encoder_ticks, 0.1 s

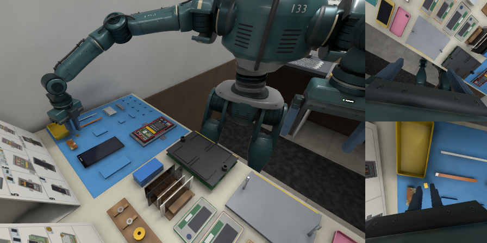R joints 72 67 -107 50 107 -60 67, 423 -616 31, 0 0 -100, -100 -5 0, 20. L joints 86 45 -76 118 -87 101 -106, 386 158 272, 0 0 -100, 0 -100 0, 110. Torso joints 458. Base. Camera 763 -2 532, -73 -29 -62, -40 92 3
2868,2805,834,2613,3266,1361,2809,20,3030,2559,1182,3395,1059,3199,837,110,458,0,0,2048

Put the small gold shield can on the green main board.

2836,2783,841,2580,3283,1377,2793,20,3030,2559,1182,3396,1059,3198,837,110,458,0,0,2048
